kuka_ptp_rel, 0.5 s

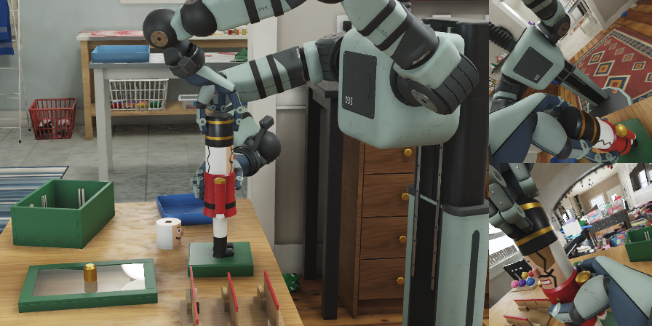R joints 76 23 60 118 -48 54 -43, 464 101 158, 26 93 -25, 96 -27 1, 51, tips 12 8 104, 17 71 106, 3 72 105, -11 72 102. L joints 134 5 24 73 -14 -98 -134, 465 100 269, 0 0 -100, 98 20 0, 47, tips 13 -10 105, 20 -69 106, 5 -70 105, -8 -34 54. Torso joints 715. Base. Camera 839 1337 530, -31 -92 -25, -95 32 0

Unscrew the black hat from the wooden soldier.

R: PTP_REL {A1 0.07, A2 0.10, A3 0.00, A4 0.15, A5 -0.03, A6 0.02, A7 -0.03}
R: GRIP(35.7)
L: PTP_REL {A1 5.26, A2 19.07, A3 10.70, A4 17.99, A5 19.93, A6 29.51, A7 29.02}
L: GRIP(30.2)
L: SET_thumb({thumb_x 0.0, thumb_y -6.8, thumb_z -2.1})
L: SET_index({index_x -0.3, index_y 5.5, index_z -1.5})
L: SET_middle({middle_x 0.0, middle_y 4.7, middle_z -1.7})
L: SET_ring({ring_x 0.0, ring_y -0.1, ring_z -2.4})
